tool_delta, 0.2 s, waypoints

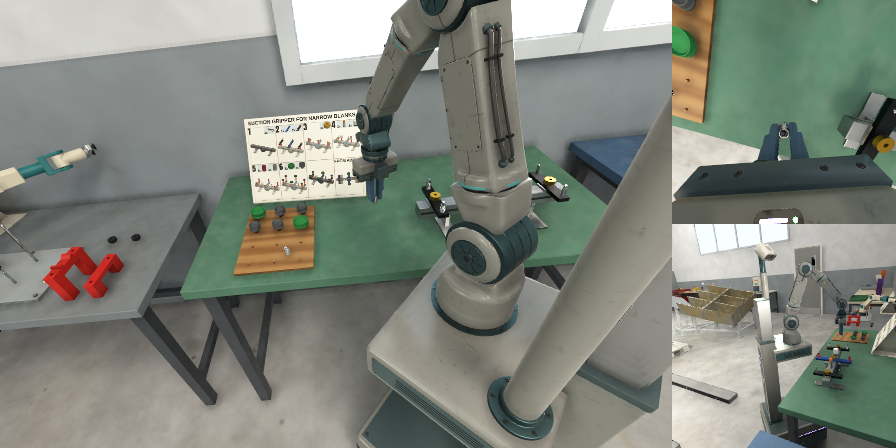R 63 504 733, -1 100 0, 90 0 43, 14. Base. Camera 1451, -6 63 77, 100 9 0

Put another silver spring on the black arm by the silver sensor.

R482559490499500497486 B500500500
